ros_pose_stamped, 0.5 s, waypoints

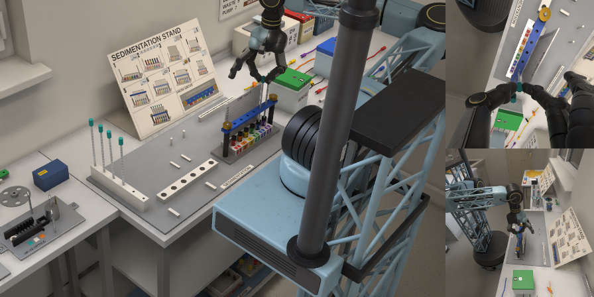R 486 -370 1026, 1 2 -100, 94 35 2, 6, tips 0 -16 175, 30 95 176, 0 13 177, -30 95 176. Camera -419 969 1952, 49 -63 -60, -76 -65 6
pose: {position: {x: 0.4858, y: -0.3699, z: 1.0259}, orientation: {x: 0.572, y: 0.820, z: 0.010, w: 0.001}}
gripper: {position: 0.0056}
thumb: {thumb_x: 0.0000, thumb_y: -0.0163, thumb_z: 0.1746}
index: {index_x: 0.0303, index_y: 0.0951, index_z: 0.1757}
middle: {middle_x: 0.0000, middle_y: 0.0126, middle_z: 0.1773}
ring: {ring_x: -0.0303, ring_y: 0.0949, ring_z: 0.1760}

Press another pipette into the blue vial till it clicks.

pose: {position: {x: 0.4857, y: -0.3700, z: 1.0194}, orientation: {x: 0.572, y: 0.820, z: 0.014, w: 0.002}}
gripper: {position: 0.0000}
thumb: {thumb_x: 0.0000, thumb_y: 0.0011, thumb_z: 0.1669}
index: {index_x: 0.0303, index_y: 0.0950, index_z: 0.1758}
middle: {middle_x: 0.0000, middle_y: -0.0149, middle_z: 0.1640}
ring: {ring_x: -0.0303, ring_y: 0.0954, ring_z: 0.1757}
